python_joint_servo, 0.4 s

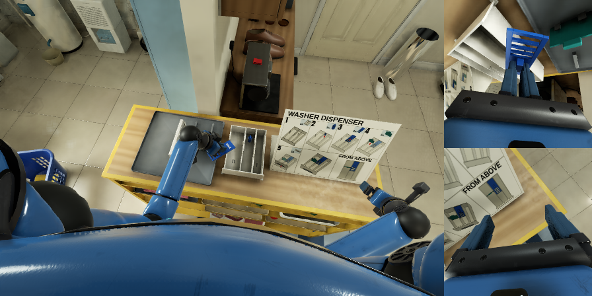R joints 55 -13 121 18 -74 153, 358 -498 190, 56 -28 -78, -46 -89 -2, 94. L joints -8 -1 96 24 -73 -41, 498 73 103, 31 -43 -85, 74 67 -7, 11. Torso joints 845. Base. Head 9 63. Camera 92 10 907, 45 7 -89, 15 -99 0
right.servo_j([0.964, -0.226, 2.106, 0.321, -1.284, 2.668])
right.gripper.move(0.094)
left.servo_j([-0.132, -0.012, 1.670, 0.417, -1.278, -0.722])
left.gripper.move(0.011)
torso.move(0.845)
base.move(0.000, 0.000, 0.000)
head.move(0.153, 1.100)

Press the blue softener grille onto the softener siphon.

right.servo_j([0.965, -0.226, 2.105, 0.322, -1.284, 2.667])
left.servo_j([-0.379, 0.110, 1.538, 0.106, -1.106, 0.009])
left.gripper.move(0.000)
head.move(0.152, 1.100)
